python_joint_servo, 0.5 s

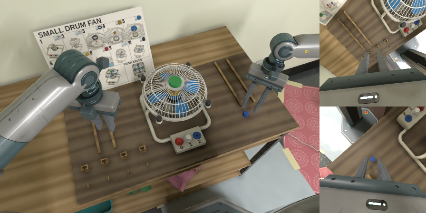R joints 95 54 -103 116 -72 74 -72, 480 -220 61, -22 26 -94, 77 64 0, 36. L joints 111 59 -94 119 106 -97 30, 501 318 221, 0 0 -100, -50 -86 0, 29. Torso joints 630. Base. Camera 150 250 849, 49 -15 -86, -33 -94 -2
right.servo_j([1.656, 0.935, -1.799, 2.023, -1.261, 1.284, -1.260])
right.gripper.move(0.036)
left.servo_j([1.934, 1.033, -1.642, 2.068, 1.845, -1.687, 0.519])
left.gripper.move(0.029)
torso.move(0.630)
base.move(0.000, 0.000, 0.000)

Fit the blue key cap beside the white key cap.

right.servo_j([1.597, 0.917, -1.816, 2.036, -1.325, 1.231, -1.233])
